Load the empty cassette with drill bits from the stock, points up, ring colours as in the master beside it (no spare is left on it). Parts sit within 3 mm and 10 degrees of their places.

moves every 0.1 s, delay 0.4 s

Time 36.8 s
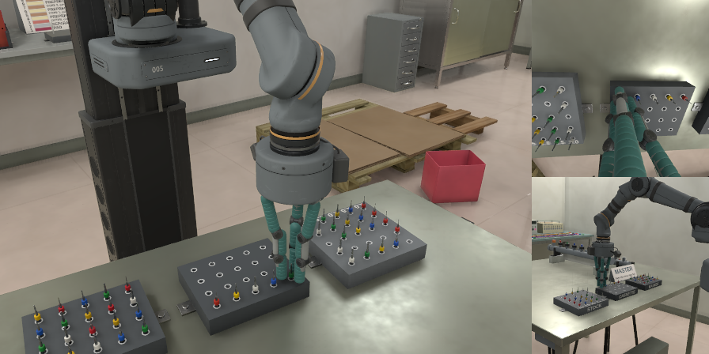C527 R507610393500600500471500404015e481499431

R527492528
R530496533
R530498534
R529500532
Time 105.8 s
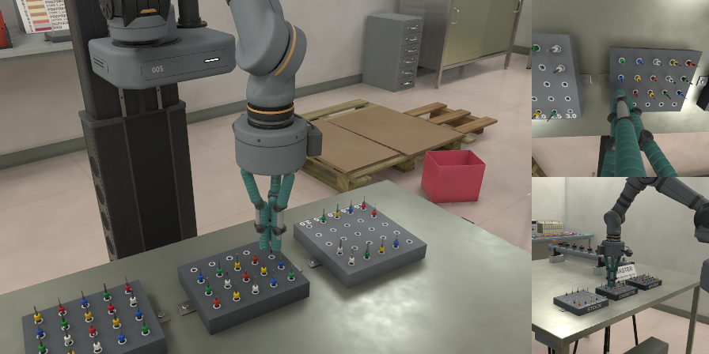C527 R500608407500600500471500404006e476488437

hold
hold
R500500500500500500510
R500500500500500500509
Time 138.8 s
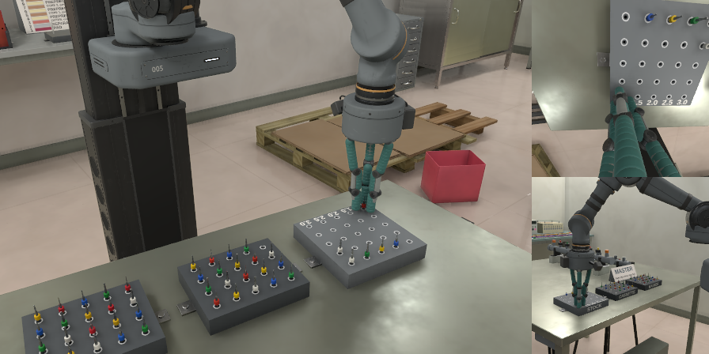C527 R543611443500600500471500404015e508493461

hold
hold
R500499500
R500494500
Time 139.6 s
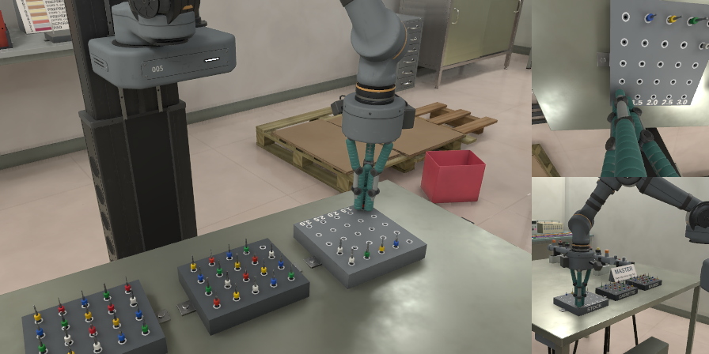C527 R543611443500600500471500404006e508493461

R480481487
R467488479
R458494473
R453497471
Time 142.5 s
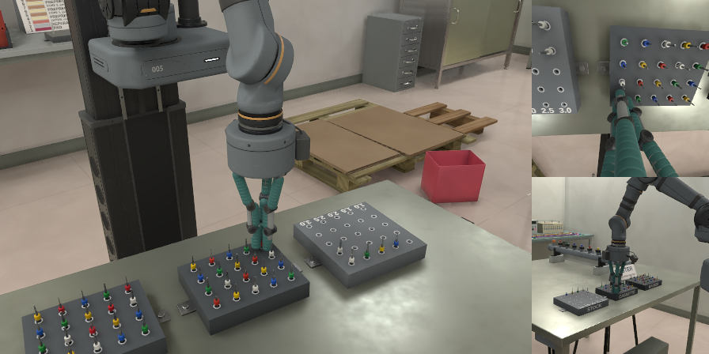C527 R496612413500600500471500404006e477488438

R500493500
R500486500
R500477500
R499470502
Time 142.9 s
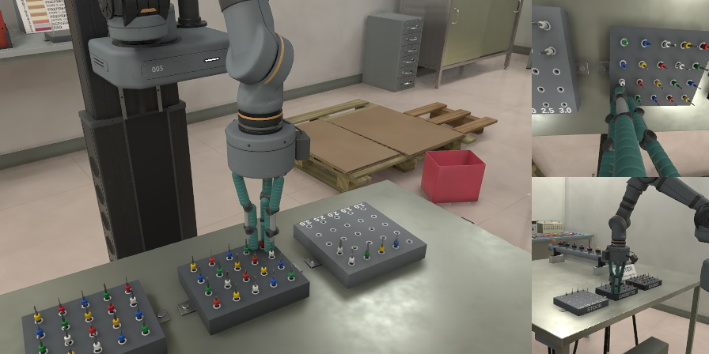C527 R496612413500600500471500404015e477488438

R496463507e484477517
R493460513500500500540
R488459522500500500540
R485462529501500501540
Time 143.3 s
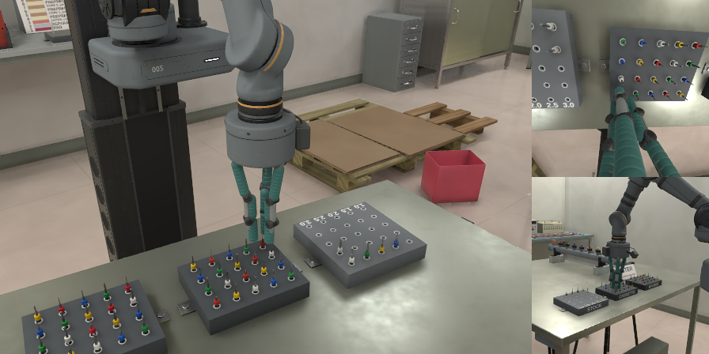C527 R496606413500600500471500404015e475483440

R483466533501500501540
R482470534501500501540
R482475532501500500540
R485481527501500500540
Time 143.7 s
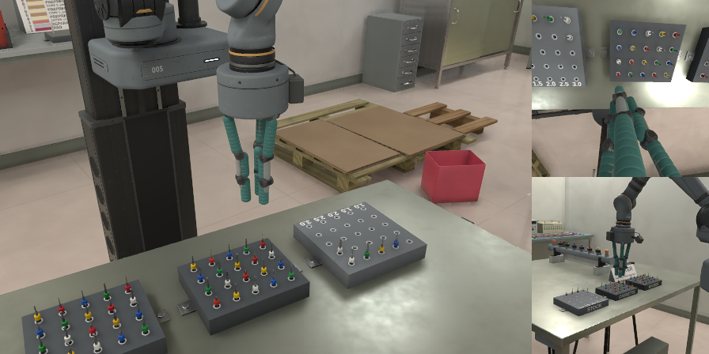C527 R493589418501600499471499404021e467471450

R489488520501500501540
R494494513501500501540
R498498506501500501540
R499500502501500501540
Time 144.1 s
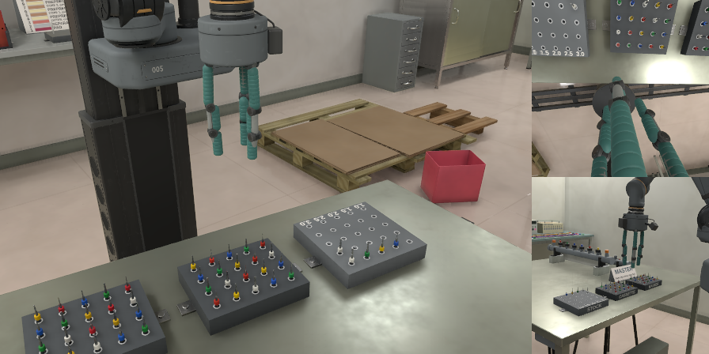C527 R486575432501600499471499404055e456460464

R500500500501500500537
hold
hold
hold
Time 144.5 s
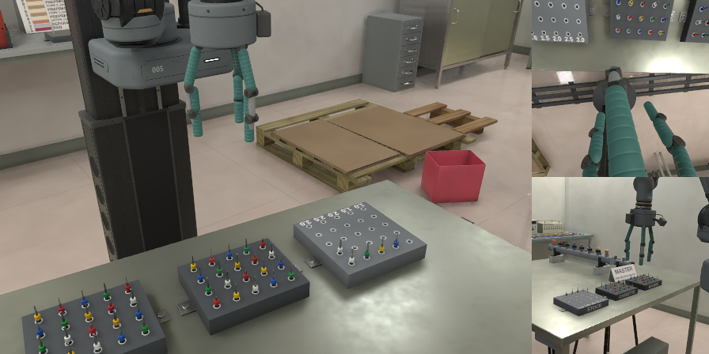C527 R483572438500600499471499404091e451458469

hold
hold
hold
hold
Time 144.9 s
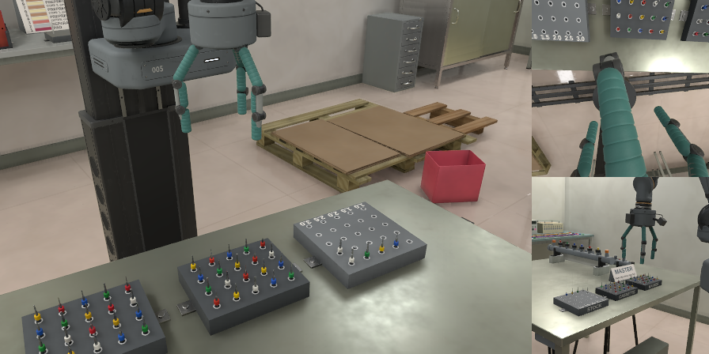C527 R482572438500600500471500404127e451458469

hold
hold
hold
hold
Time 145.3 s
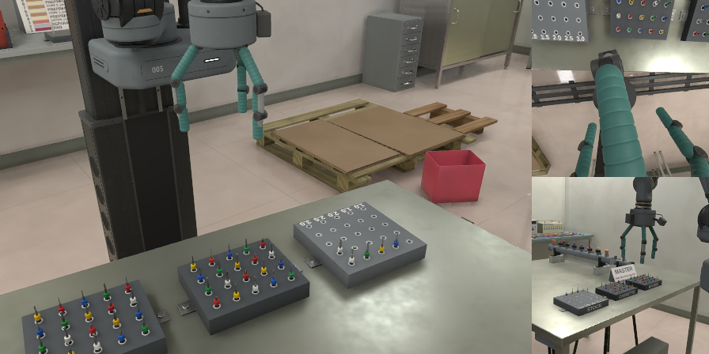C527 R483572438500600500471500404128e451458469

hold
hold
hold
hold
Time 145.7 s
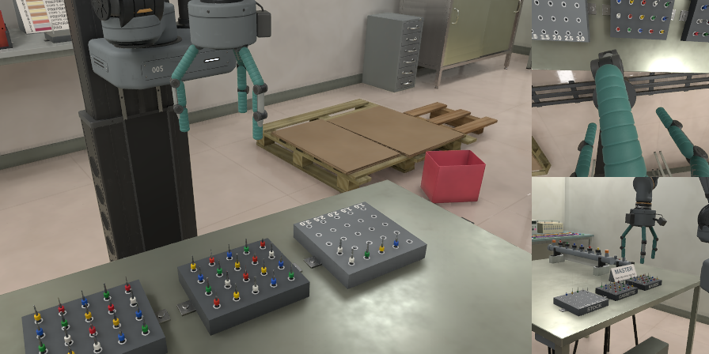C527 R483572438500600500471500404128e451458469

done
